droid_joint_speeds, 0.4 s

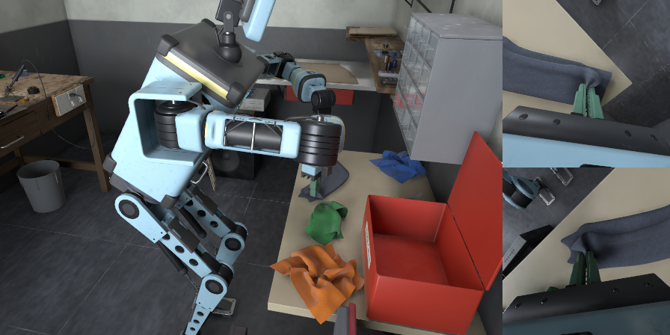R joints 123 9 -110 105 -94 70 -57, 408 15 20, 0 1 -100, 45 89 1, 4. L joints 103 72 -89 125 75 -80 85, 400 330 21, 1 0 -100, -50 86 -1, 4. Torso joints 340. Base. Camera 430 -1013 672, -19 85 -49, 97 22 0

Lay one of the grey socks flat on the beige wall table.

[0.02, 0.09, -0.01, 0.13, -0.03, 0.00, 0.04, 0.58, -0.01, 0.11, 0.01, 0.04, 0.01, 0.02, -0.07, 0.54, 0.000, 0.000, 0.000, 0.000]
